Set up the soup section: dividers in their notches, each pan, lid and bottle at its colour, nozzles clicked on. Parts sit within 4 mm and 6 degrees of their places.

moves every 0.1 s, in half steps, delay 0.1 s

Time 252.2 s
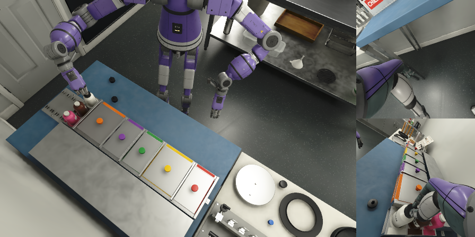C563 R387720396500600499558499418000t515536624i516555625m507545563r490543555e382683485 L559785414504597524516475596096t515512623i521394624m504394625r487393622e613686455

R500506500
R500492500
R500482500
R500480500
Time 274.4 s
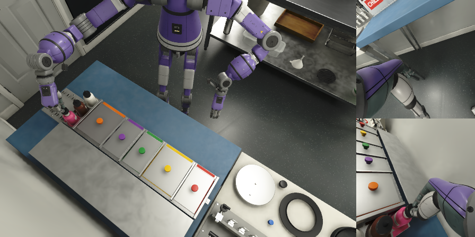C563 R368714369500600500509500400000t515539624i516557625m506544563r490543556e387678462 L558785414504597524516475596096t515512623i521394624m504394625r487393622e613686455

R500508500497500500500
R498514501
R498516501
R499514498498500501500
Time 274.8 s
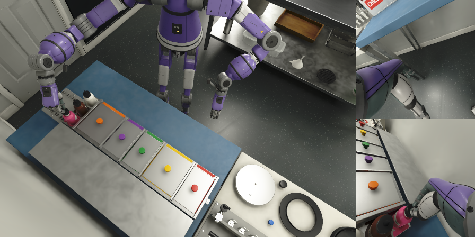C563 R368716369500600499509499400000t515539624i516557625m506544563r490543556e387679462 L558785414504597524516475596096t515512623i521394624m504394625r487393622e613686455

R502514499
R500512500
R498508501
hold
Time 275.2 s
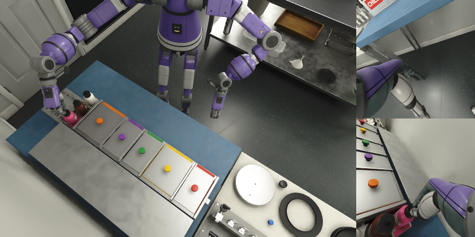C563 R368719369500600498509498400000t515539624i516557625m506544563r490543556e387680463 L558785414504597524516475596096t515512623i521394624m504394625r487393622e613686455

R500500500
hold
hold
R499504496502500499500
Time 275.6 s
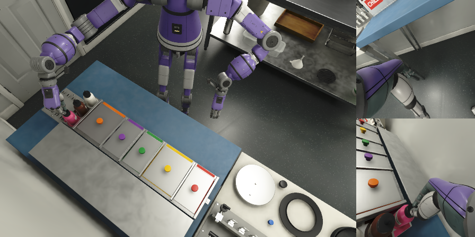C563 R368719369500600498510498400000t515539624i516557625m506544563r490543556e387680463 L558785414504597524516475596096t515512623i521394624m504394625r487393622e613686455

R500508493503500500500
R499516496503500500500t503511496i501490497m500501499
R500522500
R500530500
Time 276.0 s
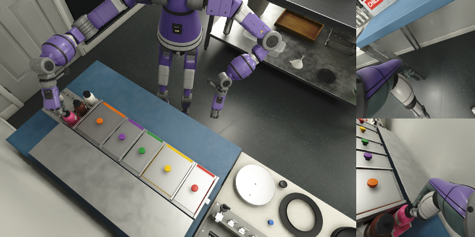C563 R368719369500600499509499400000t516538624i516557625m506545563r490543556e388680461 L559785414504597524516475596096t515512623i521394624m504394625r487393622e613686455

R500536500
Rt501511496i502490496
R497532500
R499520498
